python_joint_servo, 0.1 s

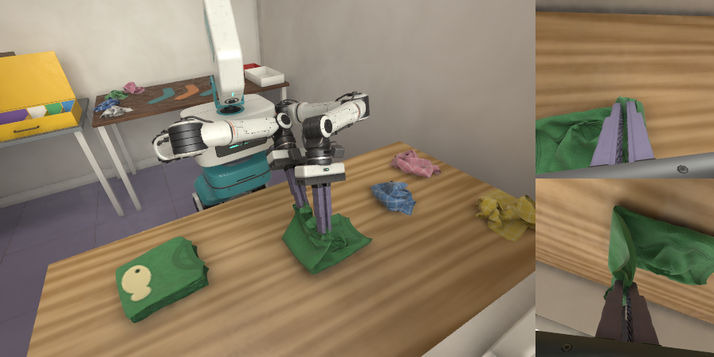R joints 118 -2 -96 105 -109 101 -79, 471 37 937, 75 -17 -64, 4 98 -21, 7. L joints 108 25 -89 91 -96 74 70, 581 28 939, 49 -23 -84, -5 -97 24, 7. Torso joints 195. Base. Camera 940 -305 1450, -72 36 -59, 48 87 -6
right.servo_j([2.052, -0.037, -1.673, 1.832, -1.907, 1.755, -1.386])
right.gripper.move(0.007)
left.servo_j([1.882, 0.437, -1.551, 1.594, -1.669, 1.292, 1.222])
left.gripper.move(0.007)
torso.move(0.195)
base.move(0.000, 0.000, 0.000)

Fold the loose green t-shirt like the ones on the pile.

right.servo_j([2.054, -0.010, -1.679, 1.853, -1.898, 1.771, -1.365])
right.gripper.move(0.006)
left.servo_j([1.875, 0.396, -1.547, 1.571, -1.676, 1.278, 1.216])
left.gripper.move(0.006)
base.move(0.000, 0.000, 0.032)
